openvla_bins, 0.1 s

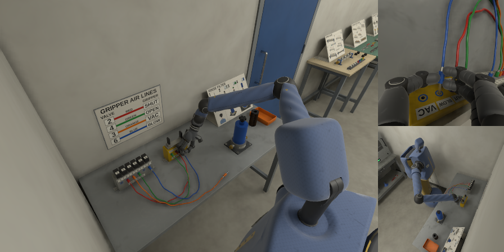R -35 177 1418, -37 87 32, -62 2 -78, 4, tips 0 -14 160, 15 12 164, -15 14 161. Base. Camera 1098, -1 -77 -64

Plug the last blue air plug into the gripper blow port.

129 127 128 128 128 128 0 128 128 128 128 128 128 128 128 128 128 128 128
